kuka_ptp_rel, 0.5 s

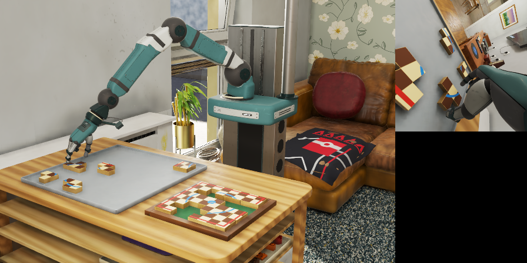R joints 25 52 85 2 -31, 680 -290 50, -1 -33 -94, 100 -1 0, 44, tips 15 6 124, 15 87 125, 6 44 74. Torso joints 561. Base. Camera 1786 1024 610, -79 -56 -27, -58 82 0

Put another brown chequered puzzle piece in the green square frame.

PTP_REL {A1 0.00, A2 2.63, A3 -0.73, A4 -1.92, A5 0.00}
GRIP(44.3)
